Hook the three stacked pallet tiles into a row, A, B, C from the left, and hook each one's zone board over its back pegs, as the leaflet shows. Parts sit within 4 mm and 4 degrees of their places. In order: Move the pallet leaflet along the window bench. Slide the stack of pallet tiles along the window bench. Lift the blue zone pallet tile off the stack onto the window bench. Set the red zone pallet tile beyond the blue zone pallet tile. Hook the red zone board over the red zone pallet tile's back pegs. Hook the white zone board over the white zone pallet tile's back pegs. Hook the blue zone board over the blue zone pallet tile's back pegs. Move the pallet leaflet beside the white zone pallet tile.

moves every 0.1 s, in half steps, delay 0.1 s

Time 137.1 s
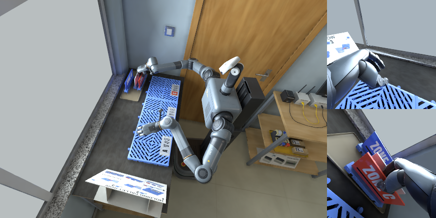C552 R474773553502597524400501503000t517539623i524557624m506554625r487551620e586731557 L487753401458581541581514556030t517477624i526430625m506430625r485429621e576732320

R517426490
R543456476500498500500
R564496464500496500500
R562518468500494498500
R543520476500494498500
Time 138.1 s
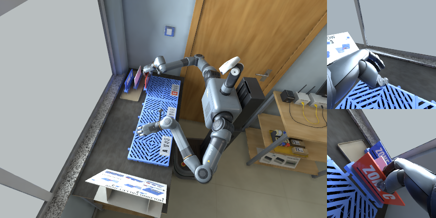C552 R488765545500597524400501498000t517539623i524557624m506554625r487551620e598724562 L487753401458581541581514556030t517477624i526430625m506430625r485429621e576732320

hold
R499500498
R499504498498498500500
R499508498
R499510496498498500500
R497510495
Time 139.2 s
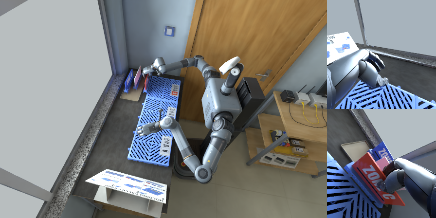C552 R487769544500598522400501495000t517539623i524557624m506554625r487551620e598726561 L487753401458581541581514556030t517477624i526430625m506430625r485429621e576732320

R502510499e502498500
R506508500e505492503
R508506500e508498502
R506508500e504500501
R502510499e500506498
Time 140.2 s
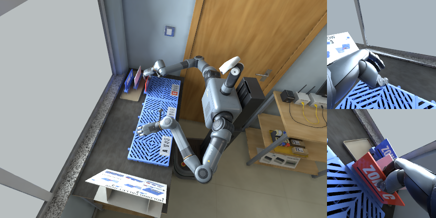C552 R488775544500598522400501495000t517539623i524557624m506554625r487551621e599728561 L487753401458581541581514556030t517477624i526430625m506430625r485429621e576732320

R498510500
R498508500
R500504500
hold
hold
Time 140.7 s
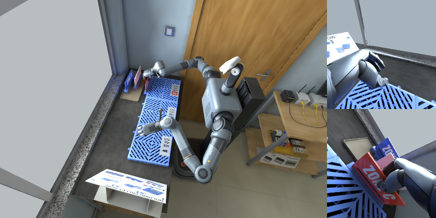C552 R488777544499598522400500495000t517539623i524557624m506554625r487551621e599729561 L487753401458581541581514556030t517477624i526430625m506430625r485429621e576732320

hold
R500504500t501514495i499491497m500495498r500498499
Rt500499500i500499500m500499500r500499500
Ri500501500m500501500r500501500
Rt500499500i500502500m500502500r500502500
Rt500499500i500502500m500503500r500503500
Rt500498500i500503500m500503500r500504500
Rt500492500i501508500m500510500r499510500
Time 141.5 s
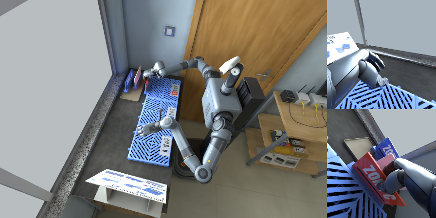C552 R488778544500598522400501495005t517536623i525559625m506556625r487552621e599729561 L487753401458581541581514556030t517477624i526430625m506430625r485429621e576732320

Rt500488500i501512500m500512500r499513500
Rt500490500i501508500m500511500
Rr499509500
hold
hold
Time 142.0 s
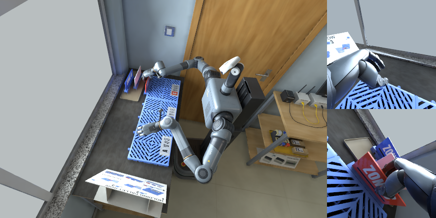C552 R488778544500598522400501495029t517524623i526570625m506569625r486567621e599729561 L487753401458581541581514556030t517477624i526430625m506430625r485429621e576732320

hold
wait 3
R500492500
R500476500
R500458500
R500446498
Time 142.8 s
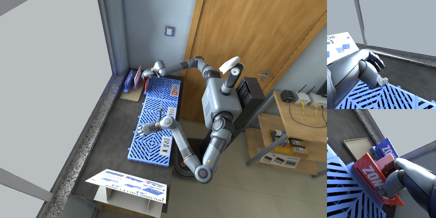C552 R488775544500598522400501495030t517524623i526570625m506570625r485570621e599728561 L487753401458581541581514556030t517477624i526430625m506430625r485429621e576732320

R500438500
R496430501
R485424502500502498500
R470420505502504499500
R446434509502506500500
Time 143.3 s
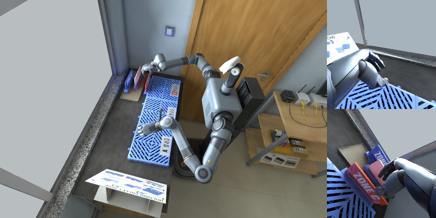C552 R487758544500598522400501496030t517524623i526570625m506570625r485570621e596721562 L487753401458581541581514556030t517477624i526430625m506430625r485429621e576732320

R419464513502508500500
R408498514502506499500
R415528512502504500500
R438544509
R463550507
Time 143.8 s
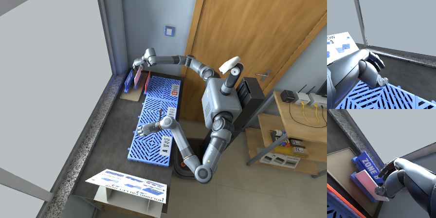C552 R467752547502597523400502501030t517524623i526570625m506570625r485570621e576724554 L487753401458581541581514557030t517477624i526430625m506430625r485429621e576732320

R483538504
R493520502
hold
hold
hold
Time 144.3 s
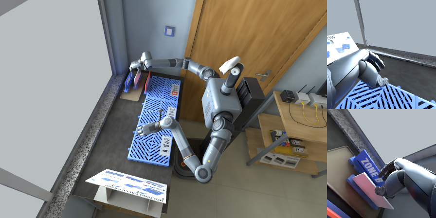C552 R461760548502597524400501501030t517524623i526570625m506570625r485570621e572727551 L487753401458581541581514556030t517477624i526430625m506430625r485429621e576732320

R500526498500498500500t500505500i500495500m500494500r500496500
R499552496500496500500
R499560498t500505500i500495500m500494500r500496500
R498552500t500504500i500495500m500494500r500496500
R500550498t500504500i500495500m500494500r500496500
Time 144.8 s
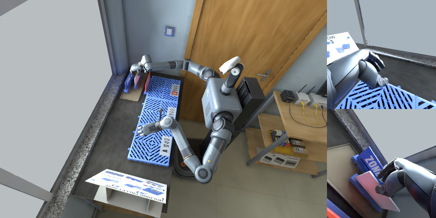C552 R461768547501597524400501499020t517528623i525565625m506564625r486566621e573730551 L487753401458581541581514556030t517477624i526430625m506430625r485429621e576732320

R500544498t500504500i499495500m500494500r500496500
R500526500t500504500i499495500m500494500r500496500
R500510500t500504500i499494500m500494500r500496500
Rt500504500i499494499m500494499r500496500
Rt500504500i499494499r500496500
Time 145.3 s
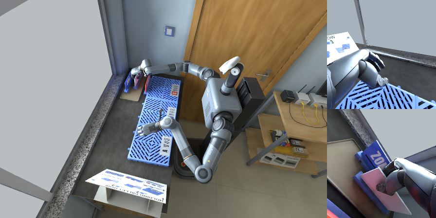C552 R461777547501597524400501499006t517534623i524558625m506555625r486560621e573734549 L487753401458581541581514556030t517477624i526430625m506430625r485429621e576732320

Rt501505499i500496499m500498499r501493500
Rt502516494i499491497m500496498r501491500
Rt503526488i499486493m500493496
Rt503528487i499484492m500492495
Ri499483492m500490495r500496498
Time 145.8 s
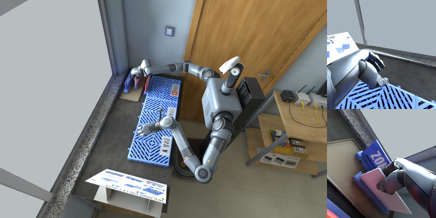C552 R461777547501597524400501499001t517537623i524555625m506553625r487551621e574734549 L487753401458581541581514556030t517477624i526430625m506430625r485429621e576732320

Rr500495498
Rt504527488
hold
hold
R502496500
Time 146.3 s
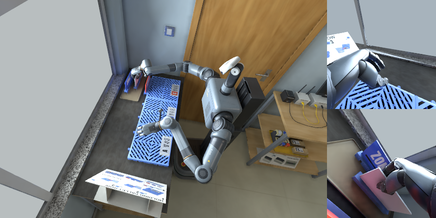C552 R461777547501597524400501499000t517537623i524555624m506552624r487550621e574734549 L487753401458581541581514556030t517477624i526430625m506430625r485429621e576732320

hold
R500498500
hold
hold
R500482500e499486506 L500498502498510501500
R502464500 L499496506496520501500
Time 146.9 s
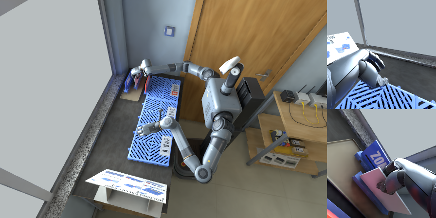C552 R461777547501597524400501499000t517537623i524555624m506552624r487550621e574734550 L487753401458581541581514556030t517477624i526430625m506430625r485429621e576732320

R502446499 L498492508495526503500
R503438497 L498490508495532503500
R504444493500498498500 L498490508493536502500
R507458487500494498500 L498492510493536502500
R510476476500490500500 L497492512493536502500
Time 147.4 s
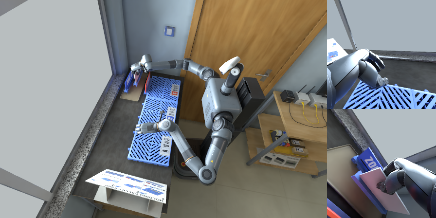C552 R461764546501597524400501499000t517537623i524555624m506552625r487550621e573728551 L486752404468582546593518533030t517477624i526430625m506430625r485429621e579726316

R514492468500486500500r500495497 L497490512493536502500
R517500463500484500500 L497490512495536503500
R517500463500484500500 L498490510495536503500
R517500463500484498500 L498490510493536504500e492458498
R517500463500484498500 L498490510493536504500
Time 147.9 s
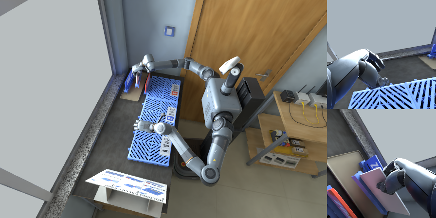C552 R465761538498597524401501486000t517537623i524555624m506552625r487549621e576728553 L486750407482585550598521499030t517477624i526430625m506430625r485429621e579718314

R517500465500484498500 L495492511493536502500
R517500465500484500500 L497492512493536502500
R517500465500484500500 L496490509493534502500
R519500464500486500500 L498490510493534502500
R517498463500486500500 L497490512493536502500
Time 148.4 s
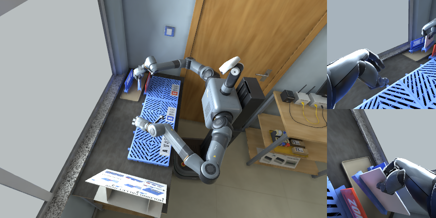C552 R469762528494597523404501471000t517537623i524555624m506552625r487549621e579728555 L485747410496588548591523465030t517477624i526430625m506430625r485429621e575708315

R517498463500484498500 L497490512493536502500
R517500465500484498500 L497490514493536502500
R517500465500484500500 L499492514493536502500
R517500463500484500500 L499492514493536502500
R517498463500484500500 L499490514493536504500
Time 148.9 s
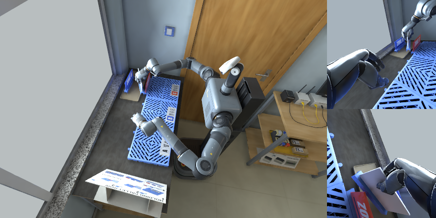C552 R474761519491597522409501458000t517537623i524555624m506552625r487549621e580728555 L485745413509591541573522436030t517477624i526430625m506430625r485429621e567708320

R517500463500484500500 L499490514493536504500
R517500465500484500500 L497492514493536502500e459508533
R517500465500484498500 L497490514493536502500
R517500465500486498500 L499492514493536502500
R517500463500486500500 L499492514493536502500
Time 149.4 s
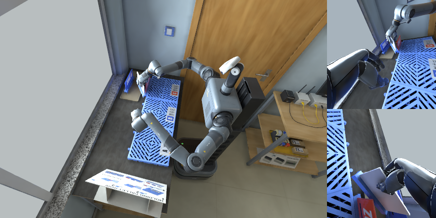C552 R478761509488597521417501445000t517537623i524555624m506552625r487549621e581728556 L485743417518593531547519414030t517477624i526430625m506430625r485429621e557711328

R517500463500484500500 L499490514493536504500
R517498465500484500500 L499490514493536504500
R517498465500484500500 L499492514493536502500
R517500465500484500500 L499492514491534502500
R517500463500484500500 L499492514491534502500
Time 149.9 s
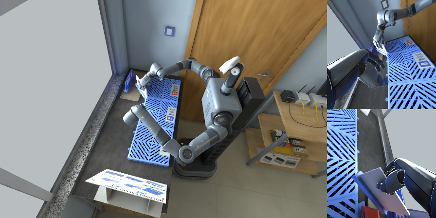C552 R483761499485597519425501433000t517537623i524555624m506552625r487549621e581729555 L484741420524596518514515402030t517477624i526430625m506430625r485429621e547712339

R518498459500482500500 L499492514493532502500
R521498458500480498500 L500494516495530503500
R523498450500478498500 L500496516495522503500
R525500442500474500500e487500495 L501498519496516501500
R528498435500468500500 L501500519498510501500e488488524
